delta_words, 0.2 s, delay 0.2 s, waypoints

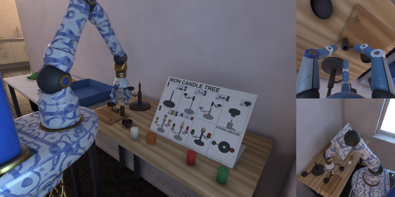R -148 412 986, -1 100 1, -74 -1 67, 50, tips 0 -33 146, 29 16 146, -28 16 147. Base. Camera 511, 0 37 93, 100 -1 0

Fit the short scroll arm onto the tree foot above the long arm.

R left 2 down 13 near 3 tipaway 0 close 9t500504500i496498500m504498500 B500500500
